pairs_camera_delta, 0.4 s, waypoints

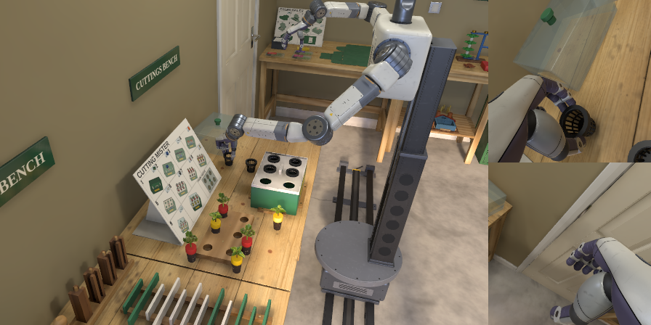R 250 -591 2017, -2 84 54, -97 -16 21, 65, tips 15 7 125, 21 87 125, 4 87 125, -12 88 122, -27 88 109. L -67 -36 1737, -3 84 54, 50 48 -72, 43, tips 15 -18 124, 24 -77 125, 7 -75 125, -10 -40 62, -21 -40 56. Base. Camera 1771, 2 -84 -54

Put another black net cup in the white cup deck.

R: position x=+0 y=+0 z=+0 thumb thumb_x=+0 thumb_y=+0 thumb_z=+0 middle middle_x=+0 middle_y=+0 middle_z=+0 ring ring_x=+0 ring_y=+0 ring_z=+0 little little_x=+0 little_y=+2 little_z=+0 | L: position x=+26 y=-27 z=-70 rotation rx=-0.1 ry=+1.4 rz=+1.1 grip=-15 thumb thumb_x=+1 thumb_y=-11 thumb_z=-2 index index_x=-1 index_y=+7 index_z=-1 middle middle_x=+0 middle_y=+7 middle_z=-1 ring ring_x=+0 ring_y=+0 ring_z=-3 little little_x=+0 little_y=-1 little_z=-3 | base forward=+0 left=+0 turn_left=+0.0
